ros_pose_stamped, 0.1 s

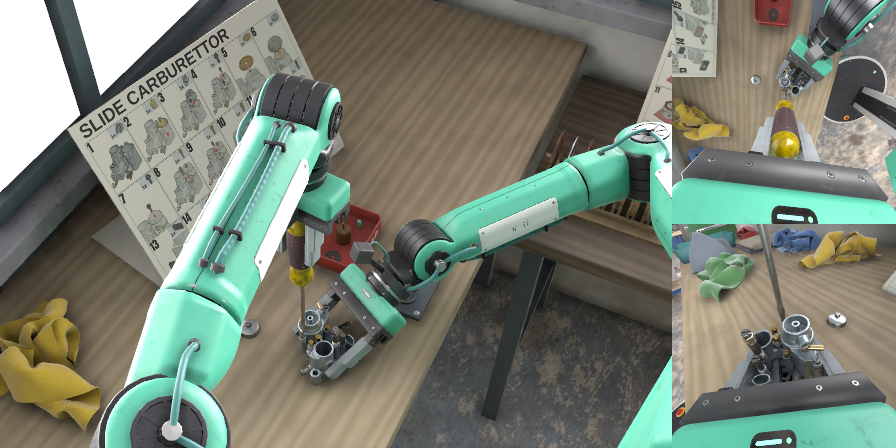R 561 -60 20, 28 84 -47, 95 -32 0, 75. L 572 -44 259, 0 7 -100, -100 -10 -1, 31. Base. Camera 139 433 1053, 40 -51 -76, -79 -61 -1
right_pose: {position: {x: 0.5606, y: -0.0601, z: 0.0201}, orientation: {x: -0.696, y: -0.500, z: -0.418, w: 0.302}}
right_gripper: {position: 0.0750}
left_pose: {position: {x: 0.5723, y: -0.0441, z: 0.2587}, orientation: {x: -0.740, y: 0.671, z: 0.025, w: 0.026}}
left_gripper: {position: 0.0307}
base: {forward: 0.0000, left: 0.0000, turn_left: 0.000}

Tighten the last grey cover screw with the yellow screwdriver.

right_pose: {position: {x: 0.5608, y: -0.0602, z: 0.0200}, orientation: {x: -0.696, y: -0.501, z: -0.418, w: 0.301}}
right_gripper: {position: 0.0652}
left_pose: {position: {x: 0.5719, y: -0.0441, z: 0.2578}, orientation: {x: -0.872, y: 0.487, z: 0.031, w: 0.020}}
left_gripper: {position: 0.0000}
base: {forward: -0.0001, left: 0.0002, turn_left: 0.000}
